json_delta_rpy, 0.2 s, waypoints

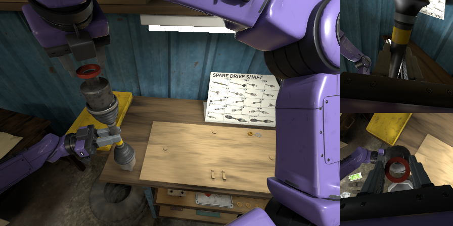R 469 11 561, 52 9 -85, 19 -98 1, 48. L 491 9 290, -16 -99 1, 99 -16 1, 25. Base. Head -23 45. Camera 125 -33 714, 65 -28 -71, -40 -92 0

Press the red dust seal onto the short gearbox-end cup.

{"right": {"position": {"x": 27.1, "y": 5.6, "z": -18.7}, "rotation": {"roll": 0.6, "pitch": 0.0, "yaw": 0.0}, "grip": 0.42}, "left": {"position": {"x": -0.4, "y": 0.4, "z": 0.8}, "rotation": {"roll": -0.2, "pitch": -0.1, "yaw": 0.0}, "grip": 0.15}, "base": {"forward": 0.2, "left": 0.0, "turn_left": 0.0}, "head": {"pan": 0.9, "tilt": 0.0}}
